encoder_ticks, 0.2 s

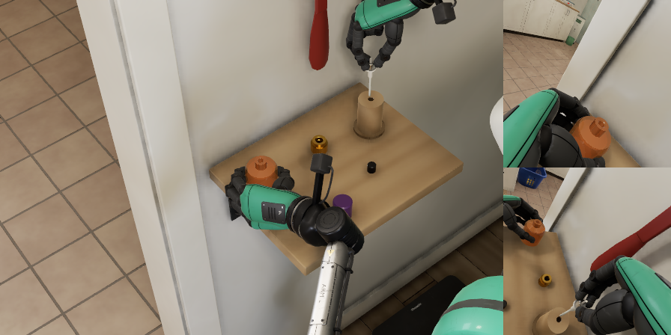R joints 65 74 -42 117 83 -69 10, 487 -272 165, 5 3 -100, 87 49 6, 4, tips 15 37 124, 24 56 126, 7 55 125, -10 41 59, -21 40 54. L joints 45 27 -65 108 -19 -62 146, 564 -51 43, 61 -69 -40, -75 -66 0, 44, tips 14 -14 124, 21 -72 125, 4 -74 126, -12 -74 122, -27 -88 110. Torso joints 229. Camera -20 659 1083, 43 -51 -74, -80 -59 -6
2791,2892,1569,3380,2992,1261,2157,4,15,37,124,24,56,126,7,55,125,-10,41,59,-21,40,54,2559,2351,1305,3271,1828,1338,3708,44,14,-14,124,21,-72,125,4,-74,126,-12,-74,122,-27,-88,110,229

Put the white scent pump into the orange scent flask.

2823,2819,1551,3385,2950,1217,2192,0,16,43,123,24,53,125,6,53,124,-10,41,59,-21,40,54,2563,2448,1296,3330,1895,1465,3678,30,15,-42,118,20,-56,121,4,-63,122,-11,-68,121,-27,-89,110,229
